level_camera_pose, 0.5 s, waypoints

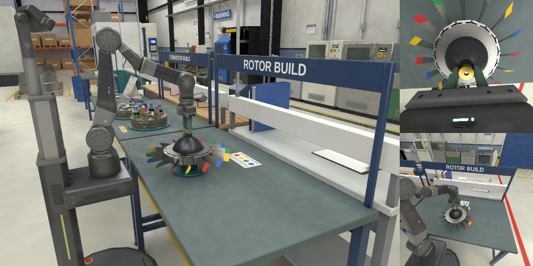R -68 386 1303, 0 100 0, 43 0 -90, 35. Base. Camera 593, -1 29 96, 100 3 0
R483597576500600500543500410035 B500500500

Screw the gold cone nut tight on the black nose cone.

R483596576500600500543500410046
